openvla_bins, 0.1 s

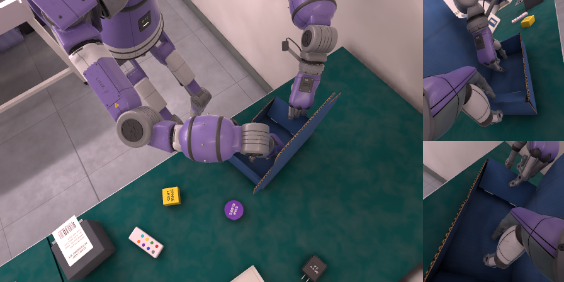R 150 47 838, -15 52 84, 83 -40 40, 21, tips 15 21 125, 15 72 126, 6 43 74, -10 40 66. L 254 -96 836, 10 40 91, 28 -89 36, 15, tips 16 -27 123, 15 -71 125, 6 -44 71, -10 -40 63. Base. Camera 830, -10 -38 -92

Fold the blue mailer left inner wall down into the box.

128 128 128 128 128 128 92 128 128 128 128 128 128 128 128 128 128 128 128 129 130 129 124 124 118 26 128 128 128 128 128 128 128 128 128 128 128 128 128 128 128
